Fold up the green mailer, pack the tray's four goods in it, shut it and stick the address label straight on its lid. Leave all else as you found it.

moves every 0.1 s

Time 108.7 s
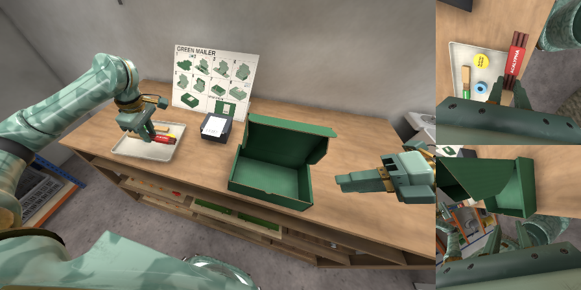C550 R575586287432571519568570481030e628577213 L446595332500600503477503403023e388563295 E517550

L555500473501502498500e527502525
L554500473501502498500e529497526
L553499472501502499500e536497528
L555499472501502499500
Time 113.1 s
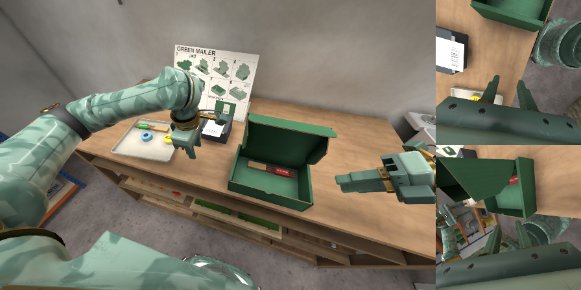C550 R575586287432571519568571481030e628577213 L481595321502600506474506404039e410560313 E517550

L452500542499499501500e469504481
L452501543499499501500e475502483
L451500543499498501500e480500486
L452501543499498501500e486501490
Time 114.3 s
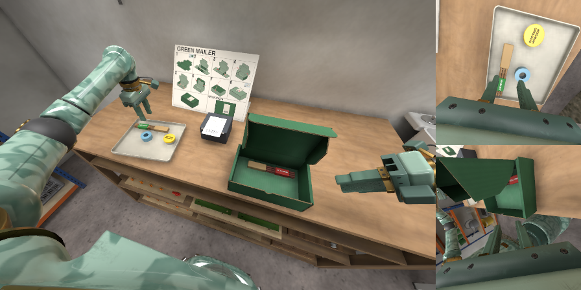C550 R575586287432571519568570481030e628577212 L423605375501600499479499402039e403565307 E517550

L492509506
hold
hold
L499517503
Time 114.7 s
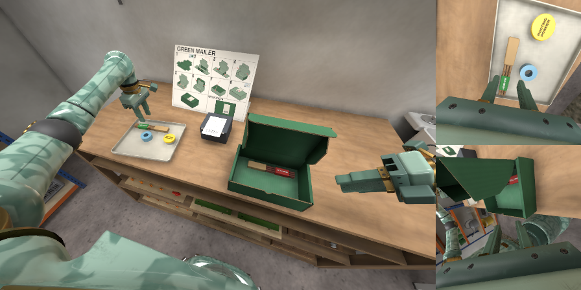C550 R575586287432571519568570481030e628577213 L421607376500600500479500402039e404566307 E517550

L498532505500499500500
L499534504
L500527501501499500500
L500520500
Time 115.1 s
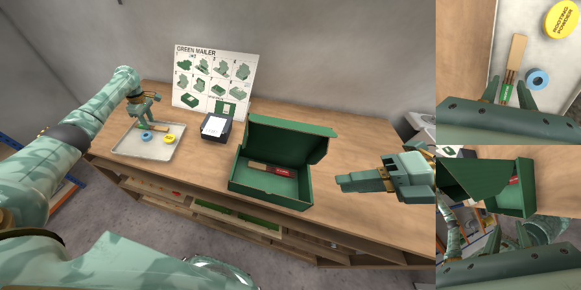C550 R575586287432571519568570481030e628577212 L421620378500600500480500402039e407570307 E517550

L500515500
L500508500
hold
hold
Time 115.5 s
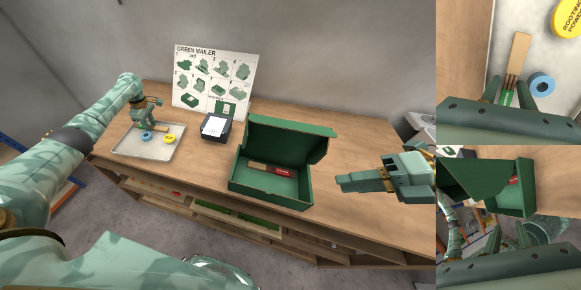C550 R575586287432571519568570481030e628577213 L421625378500600500481500402039e408572307 E517550

L500499499500500500480
hold
hold
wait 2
L499499500500500500494
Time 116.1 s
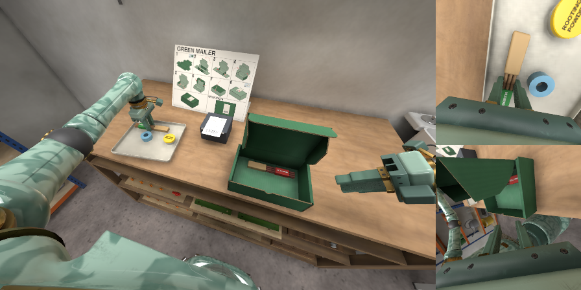C550 R575586287432571519568570481030e628577213 L421625378500600500481500402023e408572307 E517550

hold
hold
hold
L501487499
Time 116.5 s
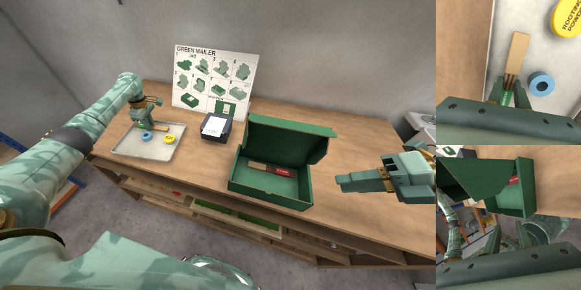C550 R575586287432571519568570481030e628577213 L421624378500600500481500402023e408572307 E517550

L502472498
L506456494
L513447488
L520447480
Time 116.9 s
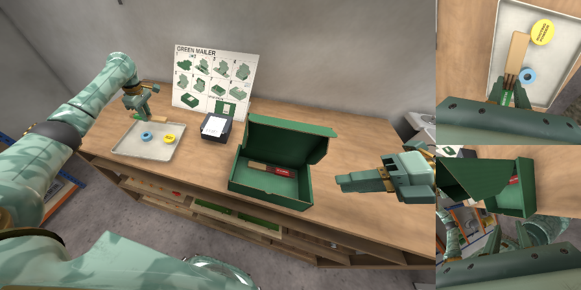C550 R575586287432571519568571481030e628577213 L424605374500600501481501402023e404566307 E517550

L528455474500501500500
L536472466500502499500
L543487460500502499500
L546496457500502499500e494500495
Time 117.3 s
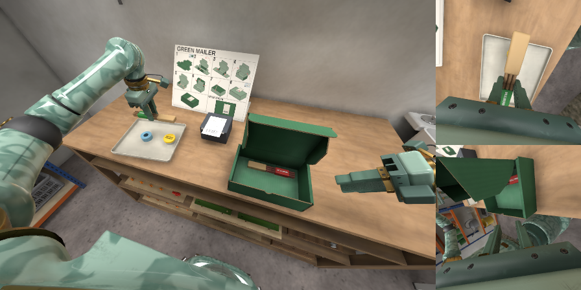C550 R575586287432571519568571481030e628577213 L441595359500600503478503402023e397561304 E517550

L545499457500502499500
L546500457
L546500457500501499500
L547500456500502499500
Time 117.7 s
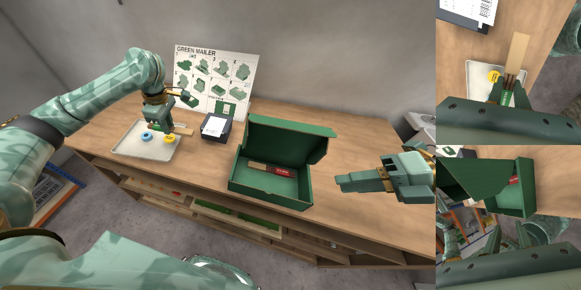C550 R575586287432571519568571481030e627577213 L460595341500600505476505403023e398561305 E517550

L547500456501502499500e518502512
L547500456501502499500e524502515
L546500457e529500517
L546499457500502499500e535497519
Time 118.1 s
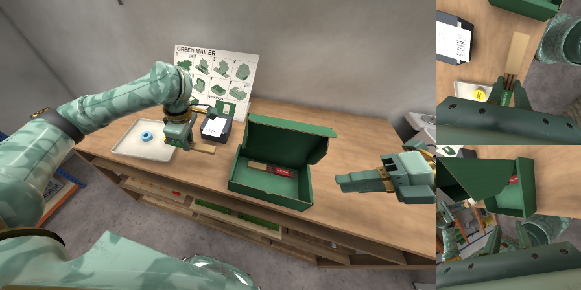C550 R575586287432571519568570481030e628577213 L480595323501600506474506404023e408561311 E517550

L547499458501502499500e542496519
L550499460501502499500e550496518
L553500464e557496516
L557500471500501499500e562496512
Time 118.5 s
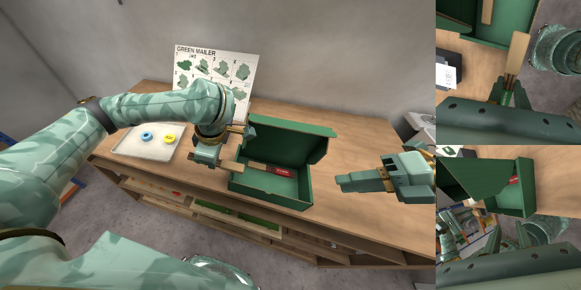C550 R575586287432571519568570481030e627577213 L501595307501600508472508404023e429558319 E517550

L560501479501501499500e564498506
L562504484503501498500e565503498
L563509487504501498500e562510491
L564515492504500498500e560517484
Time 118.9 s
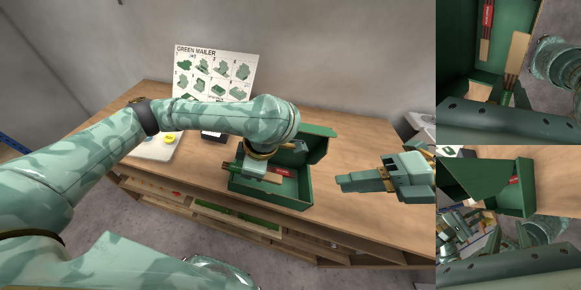C550 R575586287432571519568570481030e628577213 L528598301502599512471512405023e457559319 E517550

L561521499504500497500e552523478
L550531513e537534474
L534539523502500498500e521539474
L518541519e509535478
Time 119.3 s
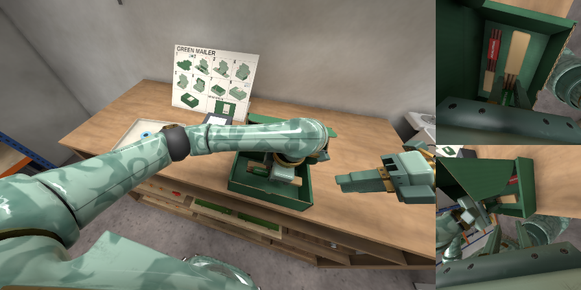C550 R575586287432571519568570481030e627577213 L546612307503599514472514405023e474571309 E517550

L506536510e501528484
L501527504
L500520502501500500516
L501510501
